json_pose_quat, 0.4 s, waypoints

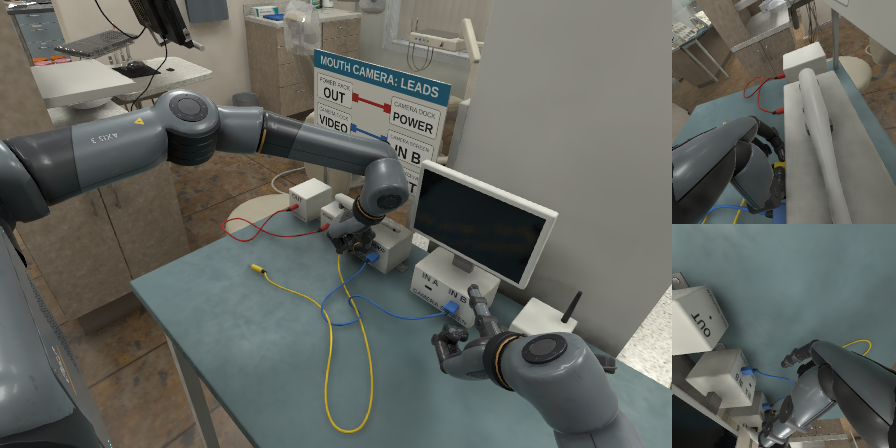R 583 -173 120, 62 77 -11, -31 12 -94, 59, tips 16 -5 124, 28 99 125, 6 44 75, -13 40 66. L 656 122 34, 24 -11 -97, 42 -89 21, 0, tips 13 -38 106, 25 -56 109, 6 -45 63, -14 -43 56. Base. Camera 161 -329 586, 56 58 -59, 74 -67 3
{"right": {"position": [0.583, -0.173, 0.120], "rotation": [0.656, -0.654, 0.358, -0.118], "gripper": 0.059, "thumb": [0.016, -0.005, 0.124], "index": [0.028, 0.099, 0.125], "middle": [0.006, 0.044, 0.075], "ring": [-0.013, 0.040, 0.066]}, "left": {"position": [0.656, 0.122, 0.034], "rotation": [0.083, 0.966, 0.224, 0.103], "gripper": 0.000, "thumb": [0.013, -0.038, 0.106], "index": [0.025, -0.056, 0.109], "middle": [0.006, -0.045, 0.063], "ring": [-0.014, -0.043, 0.056]}, "base": [0.000, 0.000, 0.000]}

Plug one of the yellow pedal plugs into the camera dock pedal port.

{"right": {"position": [0.582, -0.173, 0.120], "rotation": [0.654, -0.654, 0.363, -0.113], "gripper": 0.071, "thumb": [0.017, -0.013, 0.122], "index": [0.029, 0.105, 0.123], "ring": [-0.013, 0.040, 0.067]}, "left": {"position": [0.655, 0.121, 0.033], "rotation": [0.082, 0.966, 0.224, 0.101], "thumb": [0.021, -0.055, 0.096], "index": [0.024, -0.037, 0.095], "ring": [-0.013, -0.041, 0.057]}, "base": [0.000, 0.000, -0.001]}
